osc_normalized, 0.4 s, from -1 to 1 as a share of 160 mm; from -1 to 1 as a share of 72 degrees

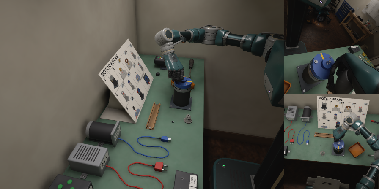R 499 -38 142, 0 0 -100, -63 78 0, 0, tips 17 35 106, 19 56 108, 6 43 72, -10 41 65, -21 40 58. Base. Camera 422 813 682, 23 -77 -59, -96 -26 -4

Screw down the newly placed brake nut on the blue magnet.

[0.000, -0.010, 0.002, -0.002, -0.001, -0.657, 1.00, 0.000, 0.013, -0.006, -0.002, -0.019, -0.007, 0.000, 0.001, -0.012, 0.000, 0.000, -0.012, -0.003, 0.000, -0.018, 0.000, 0.000, 0.000]
